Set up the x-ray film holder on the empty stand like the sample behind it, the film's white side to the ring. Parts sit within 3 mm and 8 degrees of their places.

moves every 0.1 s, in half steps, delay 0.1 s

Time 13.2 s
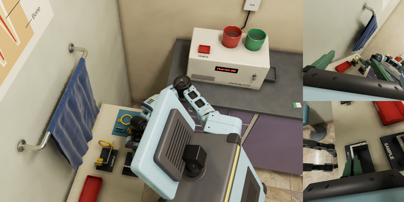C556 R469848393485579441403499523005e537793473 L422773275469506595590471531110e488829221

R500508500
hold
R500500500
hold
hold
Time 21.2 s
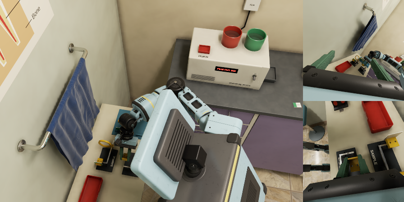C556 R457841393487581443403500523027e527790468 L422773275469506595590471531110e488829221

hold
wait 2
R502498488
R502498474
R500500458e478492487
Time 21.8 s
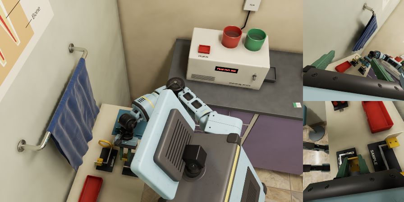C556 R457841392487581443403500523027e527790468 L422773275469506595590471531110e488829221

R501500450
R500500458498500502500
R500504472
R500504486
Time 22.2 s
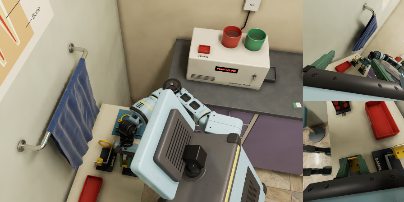C556 R457841383486581443403499523027e522790465 L422773275469506595590471531110e488829221

hold
hold
hold
R500502502
R500504502
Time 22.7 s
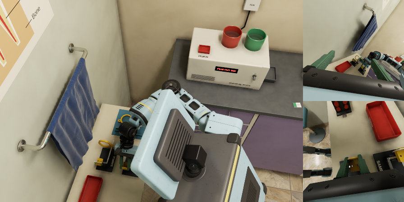C556 R457842381486581442403499523027e522790464 L422773275469506595590471531110e488829221

R500506500
R500508500
R500510500
R500510500
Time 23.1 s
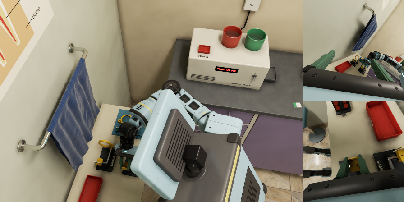C556 R457843381486581442403499523027e522791464 L422773275469506595590471531110e488829221

R500510500
R500508500
R500506500
hold
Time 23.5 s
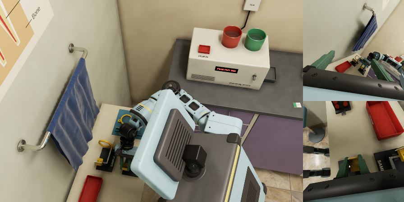C556 R457845381486581442403499523027e522792464 L422773275469506595590471531110e488829221

hold
R500502500500502500516
hold
hold
hold
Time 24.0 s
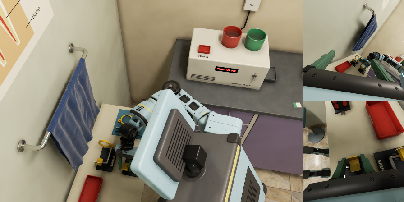C556 R457845381485581443403499523043e522792464 L422773275469506595590471531110e488829221

R502492502
R503480508
R500468528
R499466554
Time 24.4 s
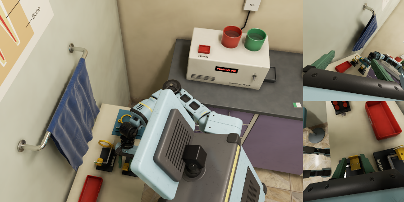C556 R457843383485581443403499523043e523791465 L422773275469506595590471531110e488829221

R495472578498500500500
R491482594496500501500
R490494600494500501500e541502522
R488500599494502501500e538498519
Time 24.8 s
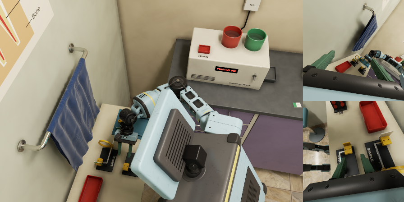C556 R456837400485579441403499524043e530790470 L422773275469506595591471531110e488829221

R488502601e530504514
R488504599496502501500e523508509
R486506601494502501500
R486508601
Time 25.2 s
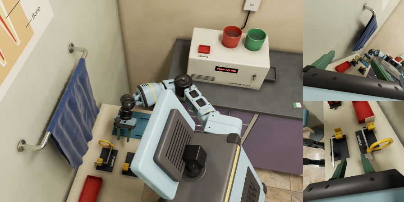C556 R454838422483577438403499525043e537790473 L422773275469506595591471531110e488829221

R486512601496502499500
R484510599496502501500
R484512599496502501500
R484516601496502501500
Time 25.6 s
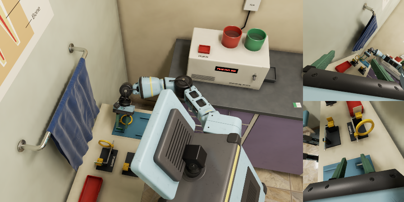C556 R451840444482574435403499526043e538793473 L422773275469506595590471531110e488829221

R483518593496500501500
R483518582496500501500
R485518565496502501500
R486520541
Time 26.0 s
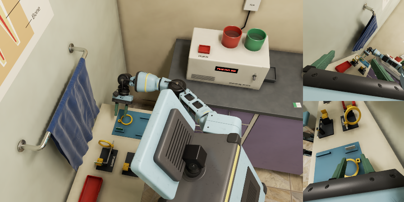C556 R448844463481571432404499526043e529795468 L422773275469506595590471531110e488829221

R491518519500502500500
R495510505
R500504502500500500500
R500500500
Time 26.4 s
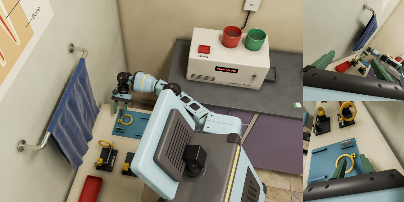C556 R446846467480571432404499527043e522796464 L422773275469506595590471531110e488829221

hold
hold
hold
R497512490500500500488
R495524477
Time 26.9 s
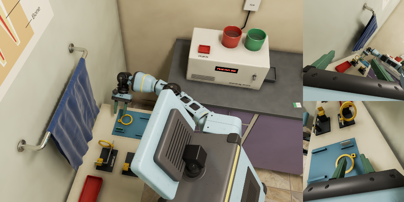C556 R446846467480571432404499527043e522796463 L422773275469506595590471531110e488829221

R496530471
R496528471
R495522477
R496516485
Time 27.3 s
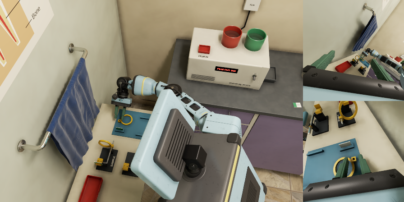C556 R445852461480571432404499527031e524799464 L422773275469506595590471531110e488829221

hold
R500502498
hold
hold
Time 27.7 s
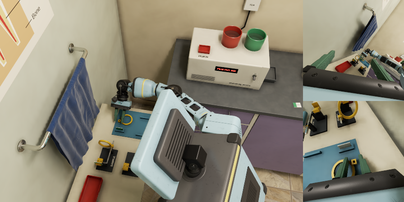C556 R445854459480571432404499527031e524800464 L422773275469506595590471531110e488829221

R500500500500500500469
hold
hold
hold
hold
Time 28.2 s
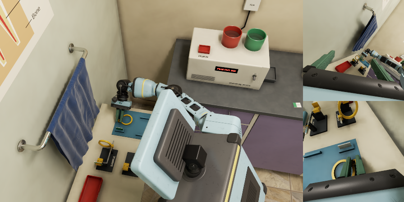C556 R445854459480571432404499527014e524800464 L422773275469506595590471531110e488829221

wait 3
R500498500
R500494500
R500488500
R502482500
R505476497499506496500
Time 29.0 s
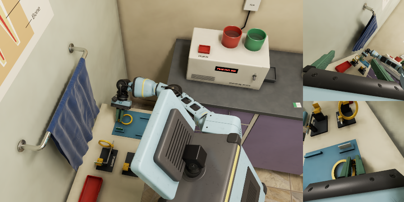C556 R445853459480571432404499527014e524800464 L422773275469506595590471531110e488829221

R509476491497512490500
R516480486495520479500e533482521
R521486483492528471500e535482521
R523490481491536464500
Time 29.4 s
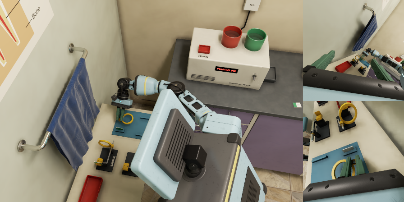C556 R447848458480571432407508535014e529797468 L422773275469506595591471531110e488829221

R525492481489540462500
R525496481489542460500
R525498481489542460500
R525498479489540460500
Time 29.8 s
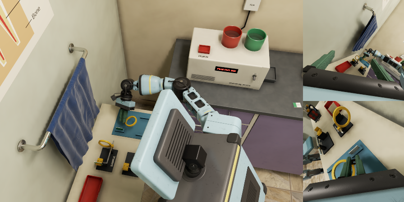C556 R452846454480571433426534558014e537795472 L422773275469506595591471531110e488829221

R525498479489540460500
R525500479490542458500
R525500481490542458500
R525502479489542460500
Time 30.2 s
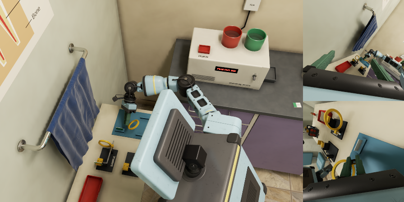C556 R457846449481572433461557572014e543793475 L422773275469506595591471531110e488829221

R523502479489542460500
R525502479489542460500e517484508
R523502479489542460500
R523502479488542458500
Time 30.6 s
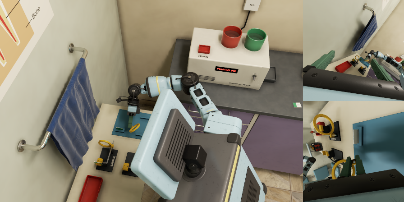C556 R462847445481572433502568573014e548790477 L422773275469506595591471531110e488829221

R523502477488540458500
R523504477489540460500
R523504477489542460500
R521504477489542460500
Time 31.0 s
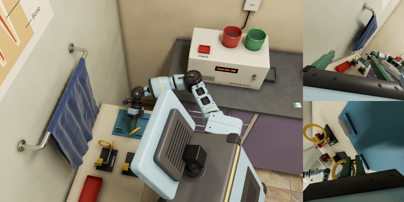C556 R467847440482572432544567560014e552788478 L422773275469506595590471531110e488829221

R521504477490542458500
R521504477490540458500
R519504476489540460500
R518504474489542460500
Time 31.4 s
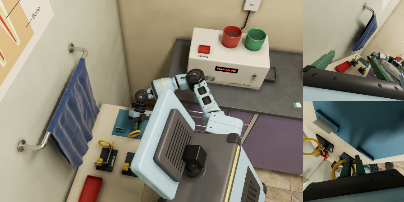C556 R472848435483571432577553536014e555787479 L422773275469506595591471531110e488829221

R518504474489542460500e506488501
R516504474490540458500e500486500
R512506471490540458500e498490500
R510508471491538462500e498494502
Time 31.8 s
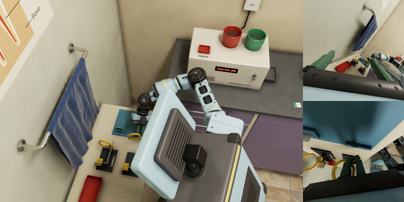C556 R475849429483571432596528505014e557784479 L422773275469506595591471531110e489829221

R505504476492534469500
R502502482493526475500
R500498488496516485500
R501502494497506492500
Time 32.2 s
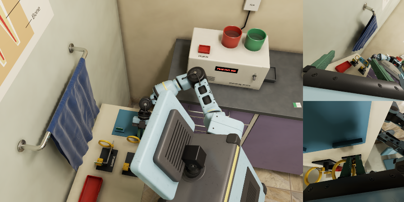C556 R477850424483571431598504480014e556783479 L422773275469506595591471531110e488829220

R500502500498502498500
hold
R500500500
hold
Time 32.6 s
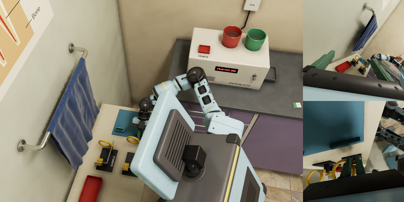C556 R477850423483570431597501477014e555783479 L422773275469506595590471531110e488829221

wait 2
R500500498502500498500
R499500494
R497500492503500496500
R497498492
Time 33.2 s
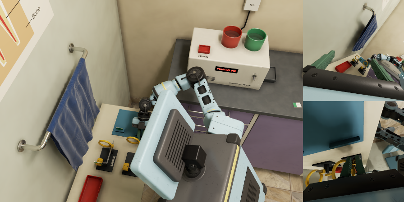C556 R477850423484571432597500477014e555783479 L422773275469506595590471531110e488830221

R497498492500500498500
R497498490
R497500492
R499500494499500504500
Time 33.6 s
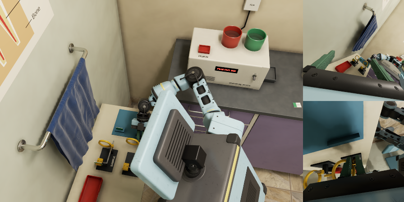C556 R476850421485572432597499477014e553782479 L422773275469506595590471531110e488830221

R500500498501500508500
R500498498501500510500
R499500496501500506500
R497500490500498500500
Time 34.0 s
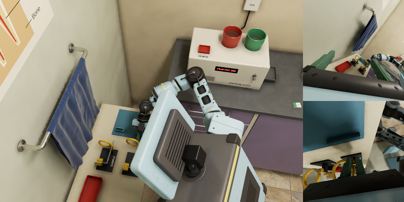C556 R476850420481571433597503477014e555783479 L422773275469506595591471531110e488830221

R496500485499498496500
R497500481499496496500
R495500477498496498500
R500500498500500500500
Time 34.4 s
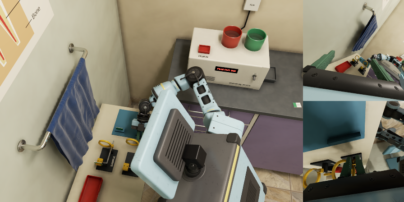C556 R476850420483572433597502478014e553782479 L422773276469507595591471531110e488830221

R500500498498500500500
R501500496
hold
hold
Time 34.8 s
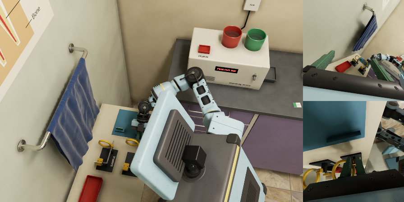C556 R476850420484572433598502478014e553783479 L422773275469506595590471531110e488830220

hold
hold
R501500496496498499500
R501500492494498497500
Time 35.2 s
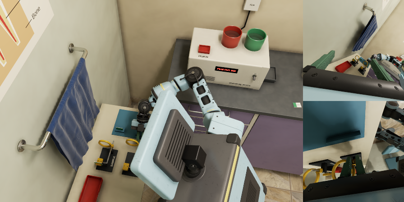C556 R476850420484572432598502478014e553783479 L422773275469506595590471531110e488830221

R499502490
R498500488500498502500
R498500488
R497500490500496502500
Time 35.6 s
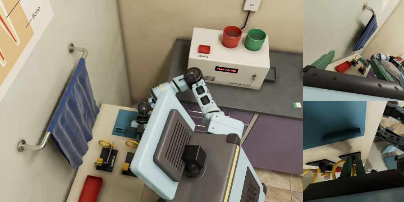C556 R475850417485571431598501480014e552783478 L422773275469506595590471531110e488830221

R498500488
R496500483498496500500
R497498479
R495498477
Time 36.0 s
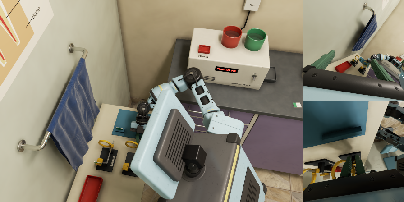C556 R475850416486570430598501481014e551783478 L422773275469506595591471531110e488829221

R496500483500498500500
R498500488
R498500488
R498500486
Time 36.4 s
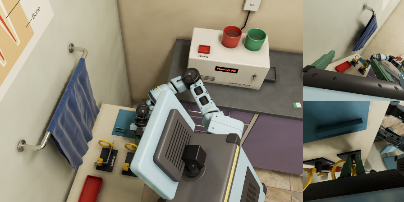C556 R474850413486570430598501482014e549784478 L422773275469506595590471531110e488830221

R499500490
hold
hold
R501500496
R499500492502500500500
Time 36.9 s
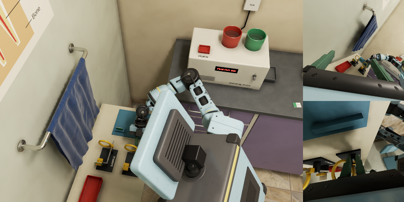C556 R474850412486570430598501482014e548784477 L422773275469506595590471531110e488830221

hold
R501498496
hold
hold
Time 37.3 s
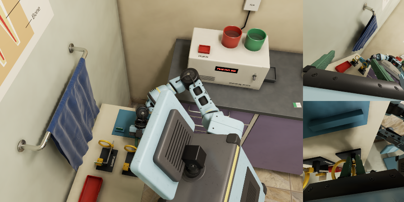C556 R474850411486571431598502482014e547783477 L422773275469506595590471531110e488830221

hold
R502500498500500500540
R502500498500500500540
R500500500500500500537
hold
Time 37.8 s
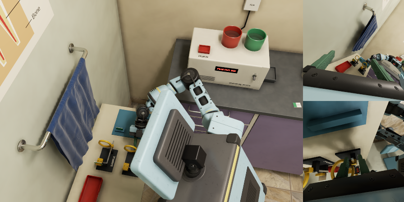C556 R474850411486571431598502482035e547783477 L422773275469506595591471531110e488830221

hold
hold
R499494504
R501484508
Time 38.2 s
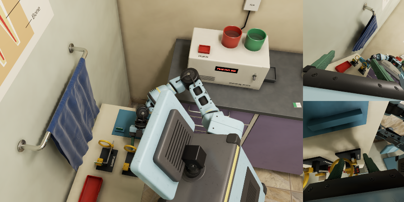C556 R474850411486571431598501482057e547783477 L422773275469506595590471531110e488830221

R497472522
R488462543
R475460563502500500500
R461472575502502498500
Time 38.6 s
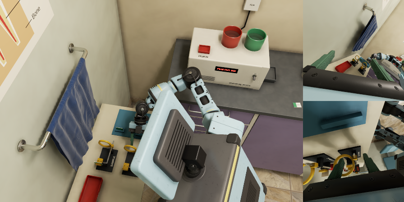C556 R473845416486571431598501482057e550781478 L422773275469506595591471531110e488830221

R451484578502502498500
R447492579504502499500
R445496579e457494486
R443502579504502499500e448498481
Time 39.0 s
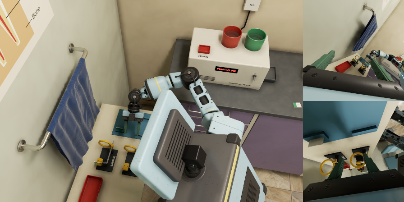C556 R463840432486573433598501481057e545781477 L422773275469506595590471531110e488830221

R441506575
R445514563504502501500
R453520546504502501500
R469520522
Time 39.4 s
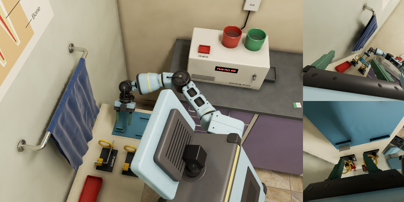C556 R452841448486574434598501480057e533782472 L422773275469506595590471531110e488829221

R483518506
hold
R498502500
hold
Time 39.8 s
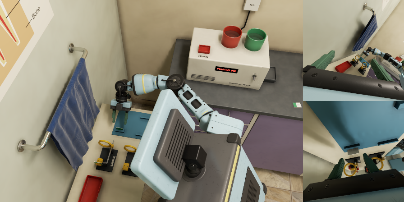C556 R447844451486575435598501480057e528784469 L422773275469506595590471531110e488829221

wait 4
R502500502
hold
hold
hold
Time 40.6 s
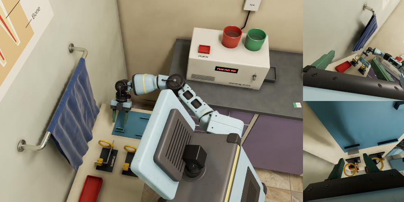C556 R447844451485575435598501479057e528784469 L422773275469506595591471531110e488829221

R497514492
R496526483502500498500
R497534477
R495532477
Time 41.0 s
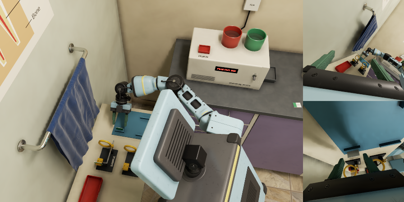C556 R447848449486575436598501479057e527786469 L422773275469506595590471531110e488829221

R497526481
R498516488
hold
hold
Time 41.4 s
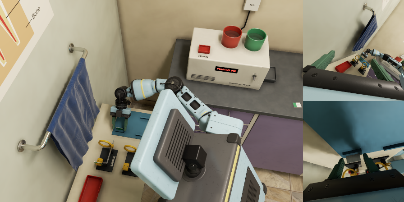C556 R446853445486576436598501479057e526788468 L422773275469506595590471531110e488829221

hold
R500500500500500500497
hold
R500500500500500500497
hold
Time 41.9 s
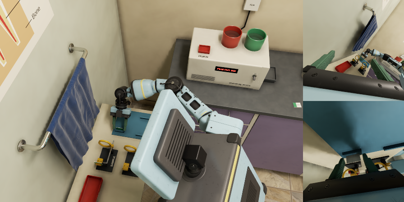C556 R446853445486576436598501479054e526788468 L422773275469506595590471531110e488829221

R500500500500500500497
hold
R500500500500500500497
hold
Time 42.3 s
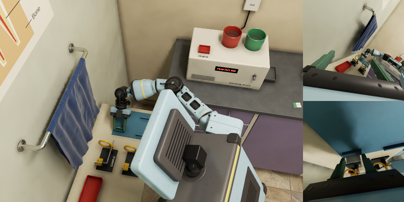C556 R446853445486576436598501479049e526788468 L422773275469506595590471531110e488829221

R500500500500500500497
hold
R500500500500500500497
hold
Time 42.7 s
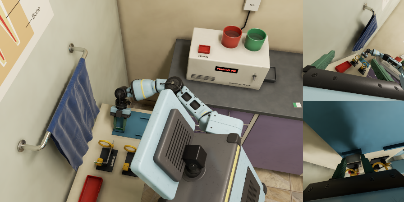C556 R446853445486576436598501479043e526788468 L422773275469506595590471531110e488829221

R500500500500500500497
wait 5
R500490500
R500478498
R501460492
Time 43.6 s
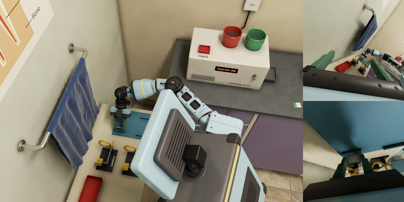C556 R446851445486576436598501479040e527788468 L422773275469506595590471531110e488829221

R505448478
R510436455
R517434434
R519440418e523456511
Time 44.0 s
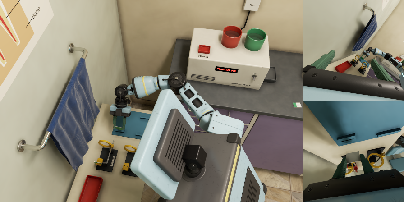C556 R448840438486576436598501479040e530782470 L422773275469506595591471531110e488829221

R520450410500500500500
R521460406
R519466404
R522484400
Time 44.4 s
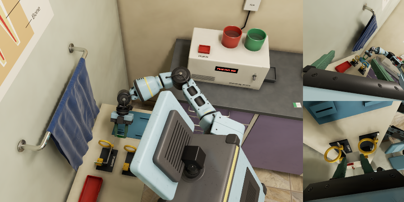C556 R452829419485576436598501479040e533773472 L422773275469506595591471531110e487830220

R520494398500500500500
R520508398
R520518400
R516532413
